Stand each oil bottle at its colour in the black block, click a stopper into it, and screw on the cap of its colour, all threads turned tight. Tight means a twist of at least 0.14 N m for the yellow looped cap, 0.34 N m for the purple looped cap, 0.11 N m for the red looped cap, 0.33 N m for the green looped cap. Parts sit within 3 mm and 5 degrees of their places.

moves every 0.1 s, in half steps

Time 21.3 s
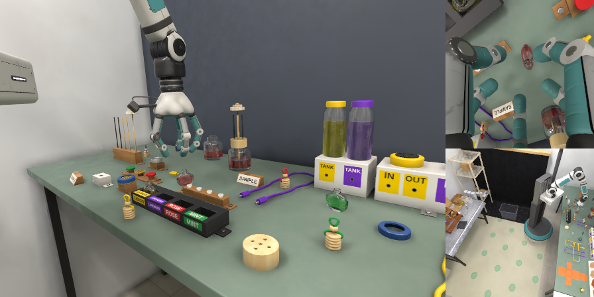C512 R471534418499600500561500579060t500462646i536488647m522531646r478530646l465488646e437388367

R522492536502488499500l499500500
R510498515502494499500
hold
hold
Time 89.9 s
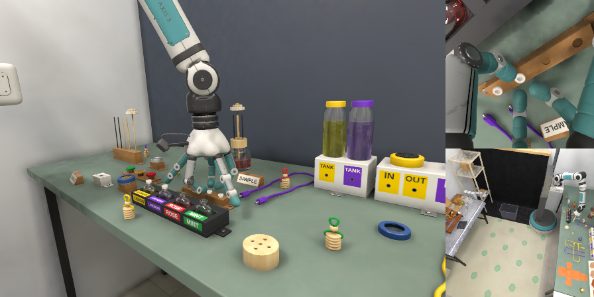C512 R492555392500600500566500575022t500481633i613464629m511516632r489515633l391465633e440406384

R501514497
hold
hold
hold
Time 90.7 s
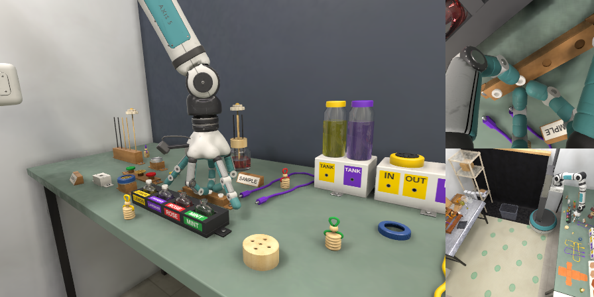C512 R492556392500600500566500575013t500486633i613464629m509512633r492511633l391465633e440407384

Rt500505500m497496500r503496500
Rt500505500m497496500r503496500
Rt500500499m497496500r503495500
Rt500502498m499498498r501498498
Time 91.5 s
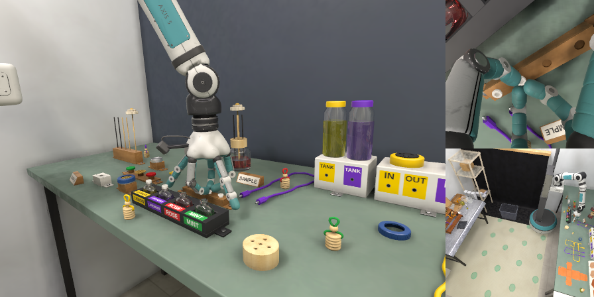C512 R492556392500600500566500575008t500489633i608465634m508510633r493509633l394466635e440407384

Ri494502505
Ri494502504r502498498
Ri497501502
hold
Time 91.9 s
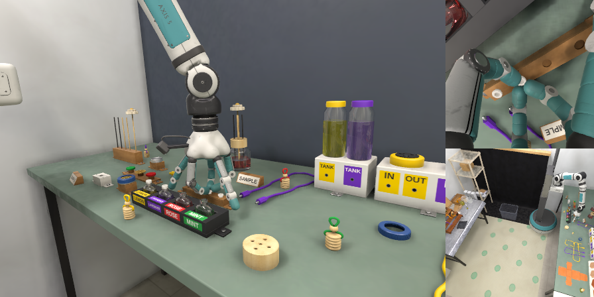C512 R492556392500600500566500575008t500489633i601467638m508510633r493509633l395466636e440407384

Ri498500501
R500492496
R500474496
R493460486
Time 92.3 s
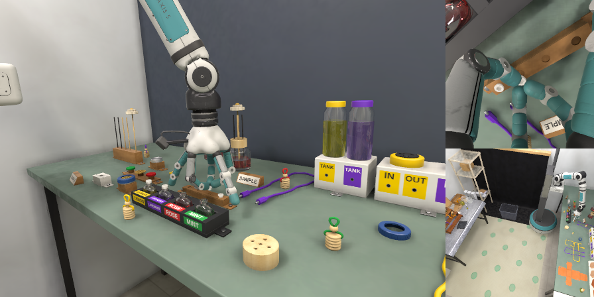C512 R492552392500600500566500575008t500489633i600467639m508510633r493509633l395466636e439405384

R480454468
R467460447
R456474428
R455486426
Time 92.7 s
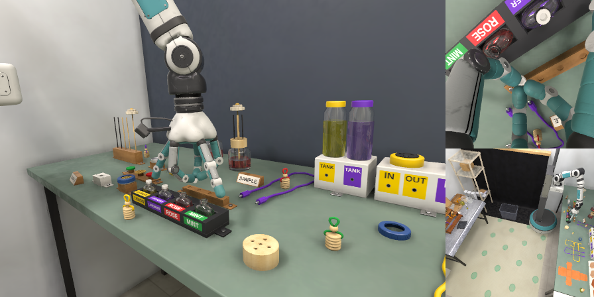C512 R485545382500600500566500575008t500489633i599467639m508510633r493509633l395466636e433396378

R463496438i499501501
R476502460t500503498i498501501m498497498l501500501
R489504483
Ri498501501
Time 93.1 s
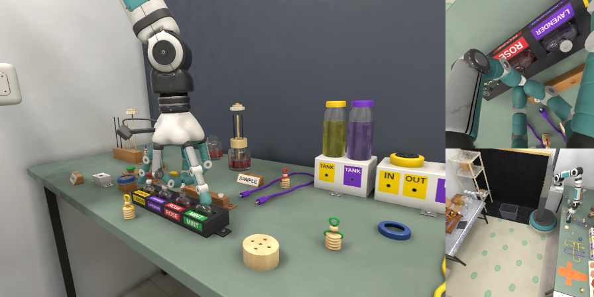C512 R479544373500600500566500575008t500489633i597468641m508510633r493509633l396466637e430394373

Rr503498498
Ri499501501l501500501
R500506496i498501501m497497497
R502516495t500504498
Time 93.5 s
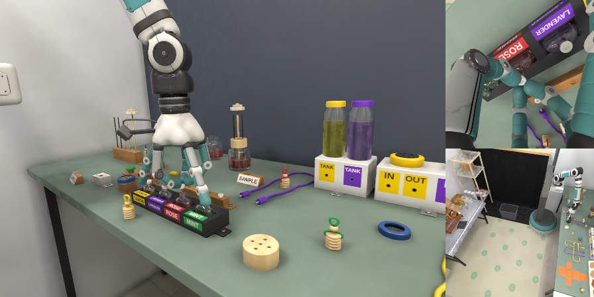C512 R479545373500600500566500575008t500489633i596469642m508510633r493509633l397466638e430394373

R503522496i498500501
R503518496l501501501
R501512497
hold
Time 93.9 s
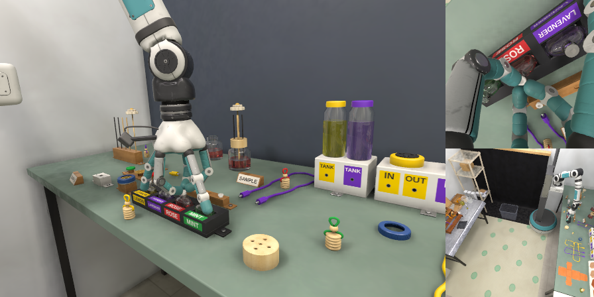C512 R480548373500600500566500575008t500489633i595469642m508510633r493509633l397467638e433396373

Ri499501501
hold
hold
R501510497t500509493i502499499m494492493r506494494l498499499
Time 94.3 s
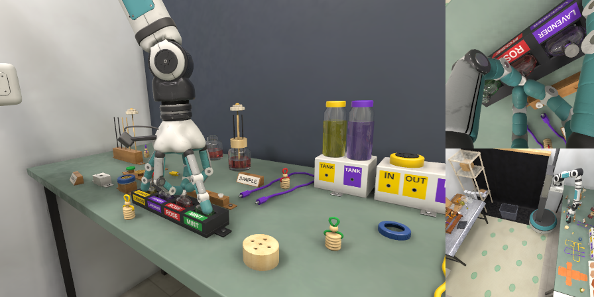C512 R480548373500600500566500575008t500489633i594470643m508510633r493509633l398467639e433396373

R501516497t500516486i503499498m490487487r510488488
R498520496t500519482i501499499m488484483r511486485l499500499
R499526498i498500501r512485485l501500500
R499530498t500519482m488484484r512484484
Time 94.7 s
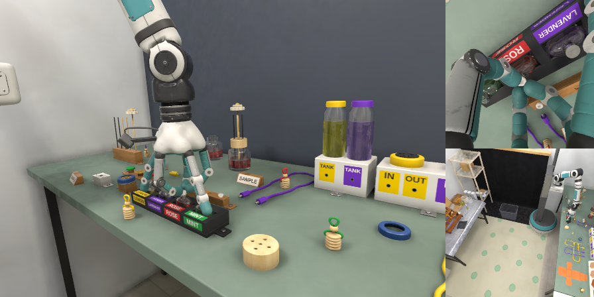C512 R480548373500600500566500575008t500489632i595469642m508510632r493509632l401468640e433397373

R498534496t500520481i497501502r512484483
R498536496
R498540496i497501501m488483483r512483483l497499498
hold
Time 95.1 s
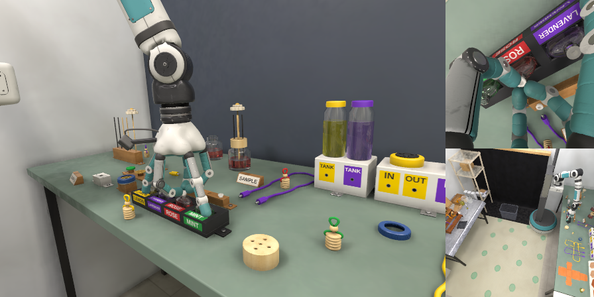C512 R480549373501600500566500575009t500488631i591470644m508510631r493509631l403468642e434398373

Rt500522482i498501501m487483484r513483484
hold
hold
R498526496t500519485i498501501m489485487r511485487l499500499
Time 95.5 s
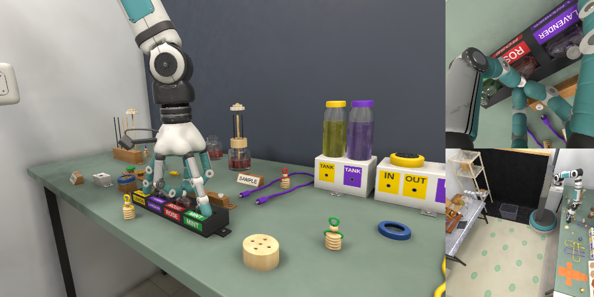C512 R480549373501600500566500575009t500488631i590471645m508510631r493509631l401468641e434398373

R498514496t500516489m490488490r509488490
R498506496t500514491m492490492r508490492
R498498496t500512492m493491493r507491493
R498494496t500511493m494492494r506492494
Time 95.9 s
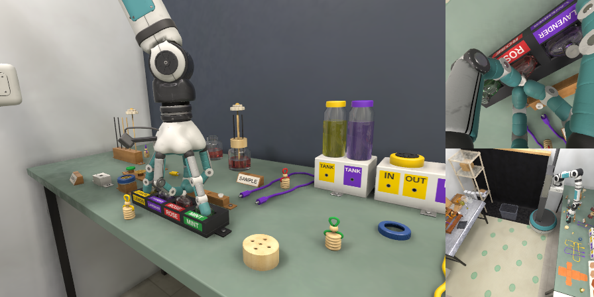C512 R480548373500600500566500575008t500489632i589471645m507510633r493509633l405469643e433397373

R498492496t500510493
R499494498t500509493
R501498497t500508493m495493493r506493493
Rm495493494r505493494
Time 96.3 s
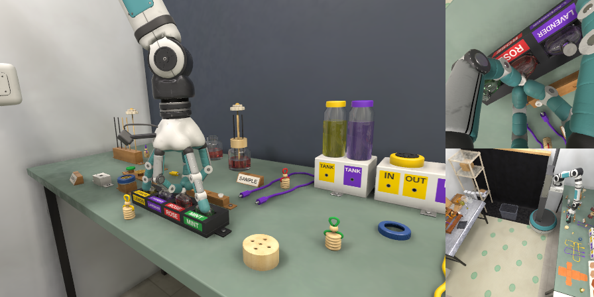C512 R480546373500600500566500575008t500489633i589471645m507510633r493509633l405469643e432396373

hold
R501504497t500508494
R501510497
R501514497t500507494r505494494
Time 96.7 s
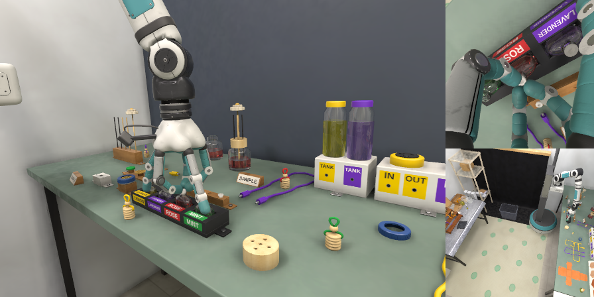C512 R480547373500600500566500575008t500489633i589471645m507510633r493509633l405469643e432396373

R501512497m496494495
hold
hold
Rt500506496m497495496r504495496l496499498
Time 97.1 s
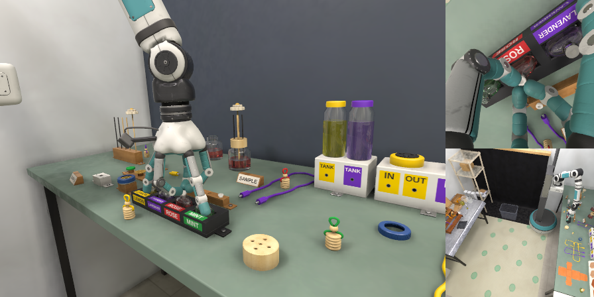C512 R480548373500600500566500575008t500489633i589471645m508510633r493509633l405469643e433397373

Rt500502499m499498499r501498499l499500499
Rt500499500m500501500r500501500l501500500
Rr499501500
Rt500498500m501501500l500500501
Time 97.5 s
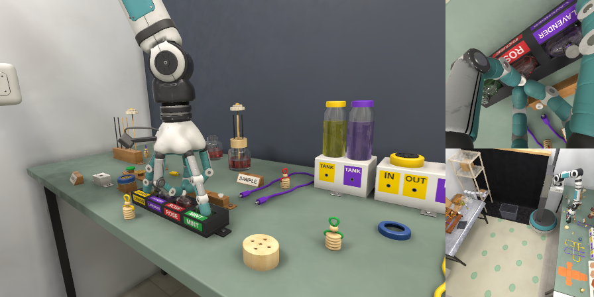C512 R480548373500600500566500575009t500488632i589471645m508511633r493510633l405469643e433397373

Rm501502500r499502500l499500500
Rt500496500i504499498m502503500r498503500l496499498
Rt500495500i511496494m504505500r497504500l493498495
Ri515495491m502503500l492497494
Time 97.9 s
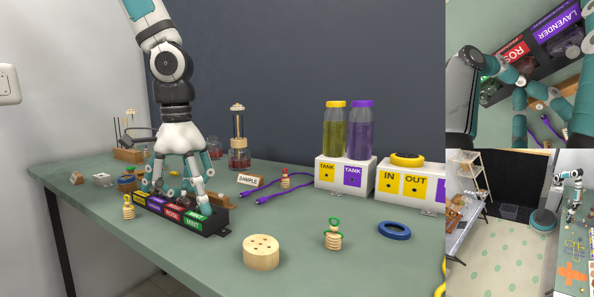C512 R480548373500600500566500575018t500484633i595469642m510514632r490513633l401468641e433397373

Ri515495490l489496491
Ri512496491r499501500
Ri509497493l493498494
Ri506498495
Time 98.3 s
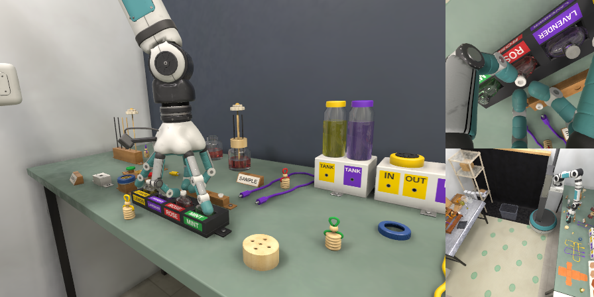C512 R480548373500600500566500575020t500482633i610464632m511515633r489514633l394466635e433397373

Rl496499497
Ri502499498
Rl497499497
Rl496499497
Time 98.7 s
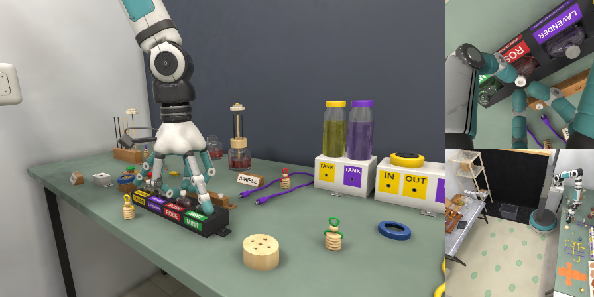C512 R480548373500600500566500575020t500482633i612463630m511515633r489514633l393465635e433397373

R502500499t500499500r500501500l496499497
R515488508500504500500l497499497
R534480519500508500500t500499500l496499496
R561488539500516500500l496499496
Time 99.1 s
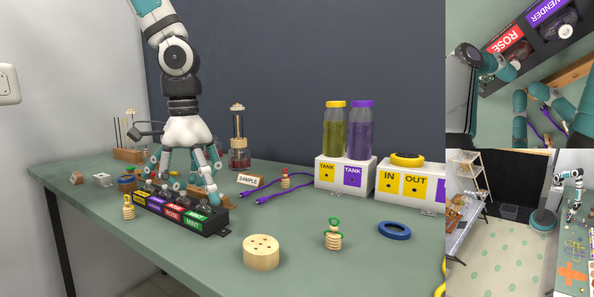C512 R485545376500600500570500572021t500481633i612463629m511515633r489515633l390465631e433396374

R579502552500520500500
R570510548501518502500
R552510533502514499500
R528506515502508499500
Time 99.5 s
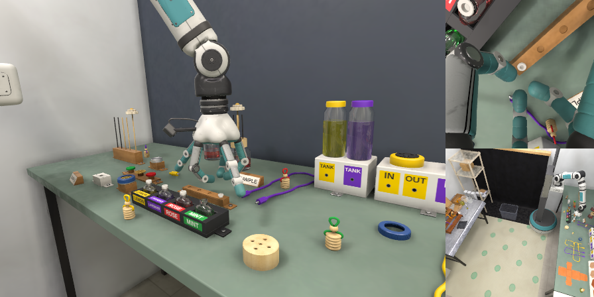C512 R498547386500600500578500562021t500481633i612463629m511515633r489515633l387464629e438403380

hold
hold
hold
R498518496
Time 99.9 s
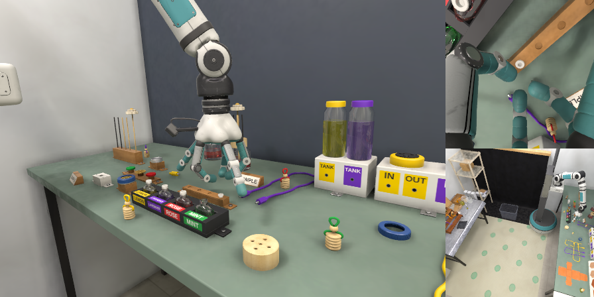C512 R499547386500600500578500562021t500481633i612463629m511515633r489515633l387464629e438404380

R498534496
R499540498
R501534497
R501528497
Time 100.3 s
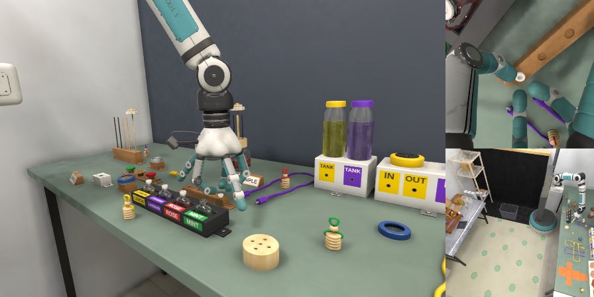C512 R498554386500600500578500562021t500481633i612463629m511515633r489515633l387464629e441408380

R501522497
R499514498
R501506497
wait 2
R501502497t500502500m499499500r501498500
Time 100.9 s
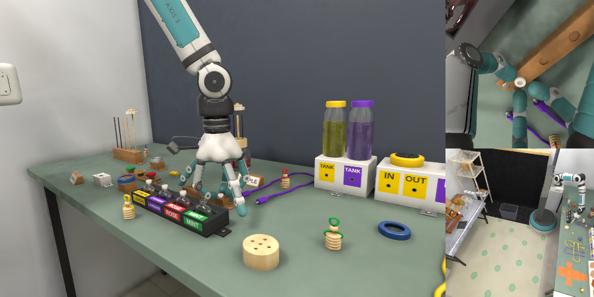C512 R498556386500600500578500562021t500481633i612463629m511515633r489515633l387464629e442410380

Rt500505500m497496500r503496500
Rt500505500r503496500
R501502497t500505500m497496500r503496500
Rt500505500m497496500r503496500
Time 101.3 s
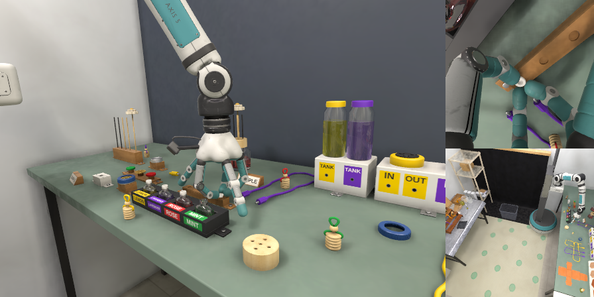C512 R498556386500600500578500562011t500487633i612463629m508511633r492511633l387464629e442410380

Rt500505500m497496500r503496500
Rt500501499m500499499r501499499
Rt500502497i499501501m498498497r502498497l502500502
R501502497t500504496i494502505m497497496r502497496l505501504
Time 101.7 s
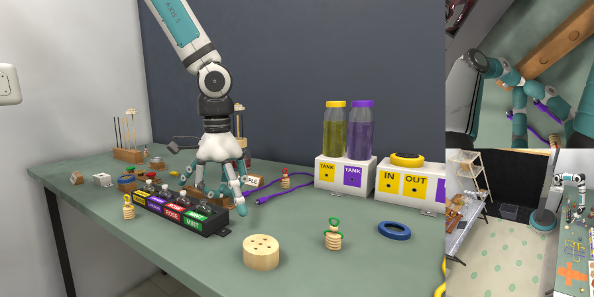C512 R498556386500600500578500562009t500488633i612463630m508510633r493510633l387464629e442410380

R501486497l506501505
R500470496t500503498i494502505m498498498l506502505
R497458488i494502505l506502505
R493452477i494502505l506502505
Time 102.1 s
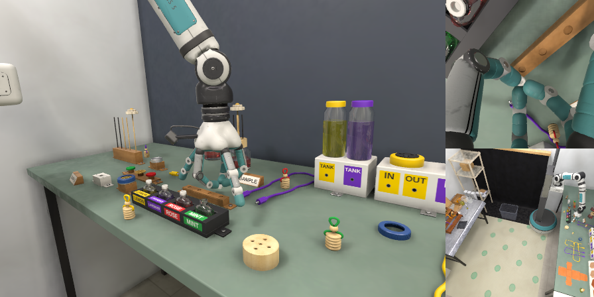C512 R498550385500600500578500562008t500489632i605466635m507510632r493509633l394465635e440406380

R486452453i494502504r502498498l506502504
R480460432i494502504l506502504
R475478417i495502503l506502504
R474494415i494502503l507502504
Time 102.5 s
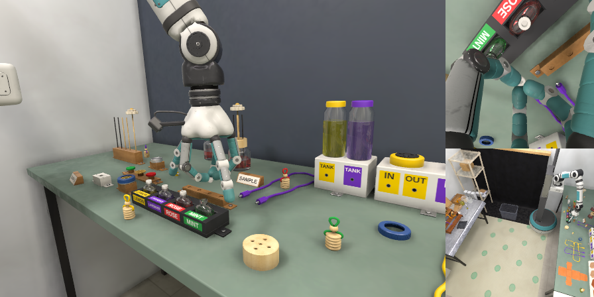C512 R493541370500600500578500562008t500489632i598468641m507510632r493509633l402468641e434398373

R480512436
R488522461
R494518483
hold
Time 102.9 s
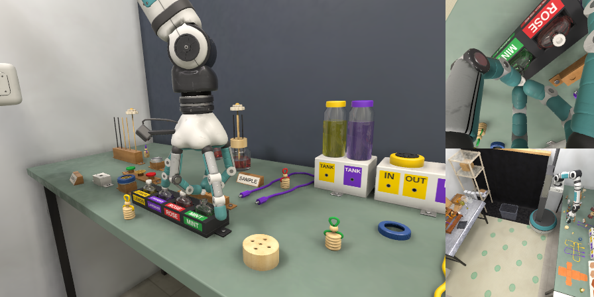C512 R491544363500600500578500562008t500489632i594470642m507510632r493509633l406469643e434399367

hold
R500512496
R502520495
R502522495
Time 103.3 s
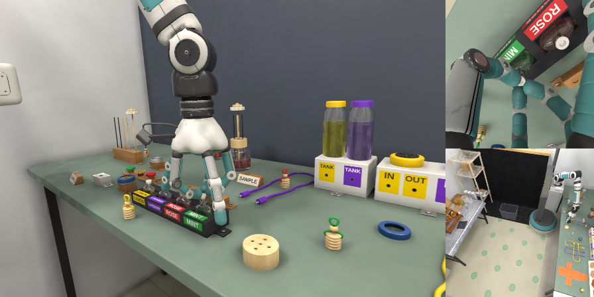C512 R491546363500600500578500562008t500489632i594470642m507510632r493509633l406469643e435400367

R501516497
hold
R499504498
hold
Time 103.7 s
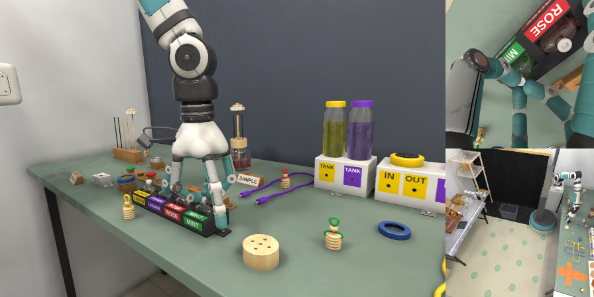C512 R491548363500600500578500562008t500489632i594470642m507510632r493509633l406469643e436401367

hold
hold
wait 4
R498510496t500508494i503499499m495494494r506494495l497499499
R498518496t500515487m491488488r510489488
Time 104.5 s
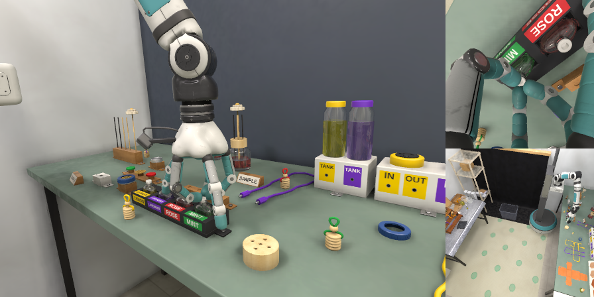C512 R491548363500600500578500562008t500489632i594469642m507510632r493510632l406469642e436401367

R499522498t500516486i501499500m490487487r510487487l499500499
R499526498t500517486i499500501m490486487r510486487
R499530498t500517485i498501501m489486486r510486486l501501501
R499534498t500518485l501501501
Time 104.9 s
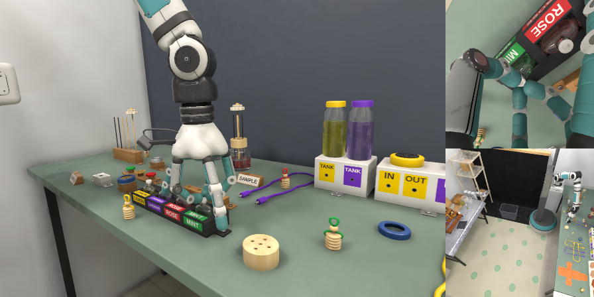C512 R491548363500600500578500562008t500489631i595469642m507510632r493510632l405469642e437402367

R498536496t500518485m489485486r511485486l502501501
R496540497t500519485i498500501r511485486
R496540497t500519485m489484486l502500501
hold
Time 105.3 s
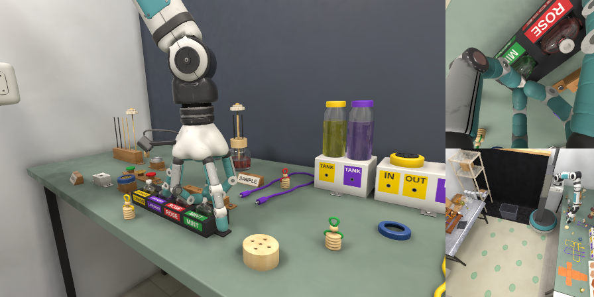C512 R491549363501600500578500562009t500488630i594470643m508510631r493510631l407470643e437403367

Rt500520484i498501501m488484485r512484485l502500501
hold
R496538497t500519485i498501501m488484486r511484486l502501501
R496528497t500516489i497501501m490487490r510487490l503501501
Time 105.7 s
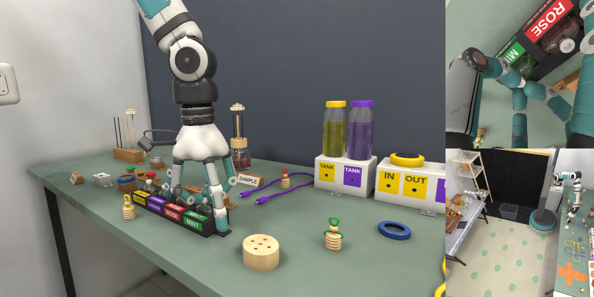C512 R491549363501600500578500562009t500488630i592470644m508510630r493510630l409470644e437403367

R495516498t500514491m492489492r508489492
R495508498t500512493m493491494r507491494
R496500497t500510493m494492494r506492494
R496496497t500509494m494492494r506492494
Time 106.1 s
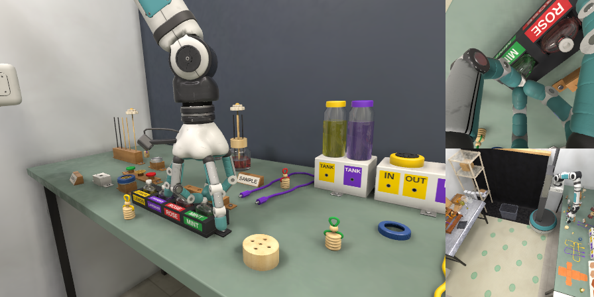C512 R491548363500600500578500562008t500489632i589471645m507510632r493510632l411471645e436402367

R496494497m495493494r505493494
R499494498t500508494
R501498497m495494495r505494495
hold
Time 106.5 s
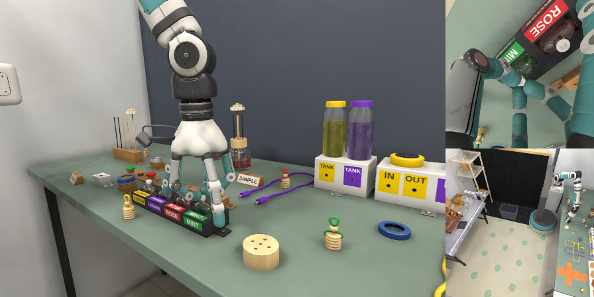C512 R490547363500600500578500562008t500489632i589471645m507510632r493510632l411471645e436401367

Rt500507494
hold
Rm496494495r504494495
R501508497t500507495
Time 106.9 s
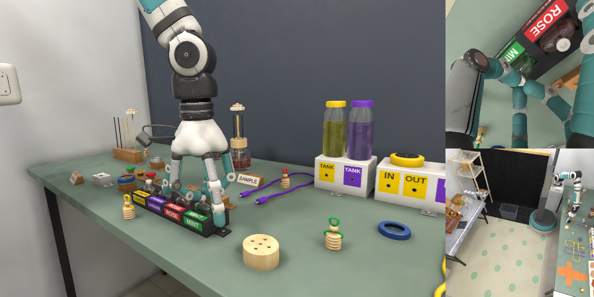C512 R490547363500600500578500562008t500489632i589471645m507510633r493510633l411471645e436401367

R501514497
R501512497
hold
hold
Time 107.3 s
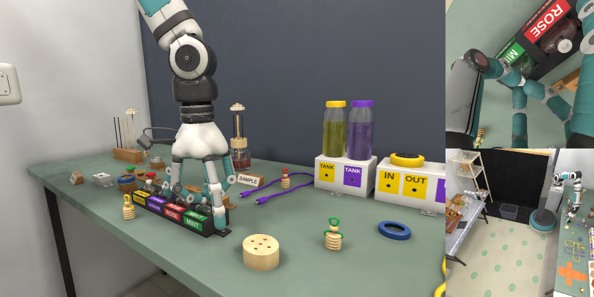C512 R491548363500600500578500562008t500489633i589471645m507510632r493509633l411471645e436402367

Rt500504497m497497497r503497497
Rt500501500m500499500r500499500
Rt500499500m500501500r500501500
Rm501501500r499501500
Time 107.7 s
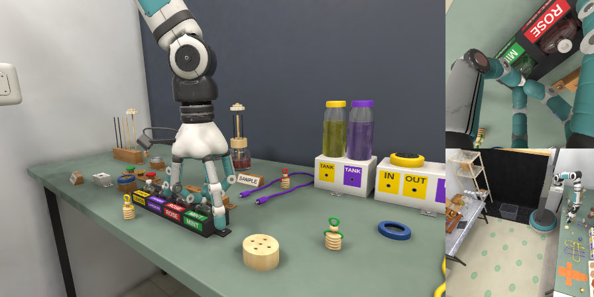C512 R491548363500600500578500562008t500489633i589471645m507510633r493510633l411471645e436402367

Rt500498500
Rt500498500m501502500r499502500
Rt500495500i502499499m503504500r497504500l498499499
Rt500495500i511496494m503505500l489497494
